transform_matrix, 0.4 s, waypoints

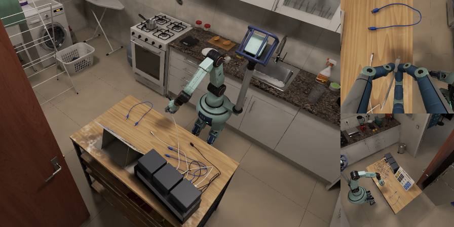R 400 -175 193, 5 -49 -87, -89 38 -26, 3, tips 0 -14 146, 7 4 146, -2 6 142. Base. Camera 1480 641 1574, -56 -41 -72, -64 77 6
matrix: -0.461 -0.886 0.050 0.400 -0.786 0.382 -0.486 -0.175 0.412 -0.263 -0.872 0.193; gripper: 0.003; thumb: 0.000 -0.014 0.146; index: 0.007 0.004 0.146; middle: -0.002 0.006 0.142
base: 0.000 0.000 0.000

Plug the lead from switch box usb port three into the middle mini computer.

matrix: -0.271 -0.861 0.431 0.419 -0.945 0.151 -0.291 -0.097 0.186 -0.486 -0.854 0.221; gripper: 0.017; thumb: 0.000 0.009 0.133; index: -0.020 -0.011 0.123; middle: 0.016 -0.009 0.126
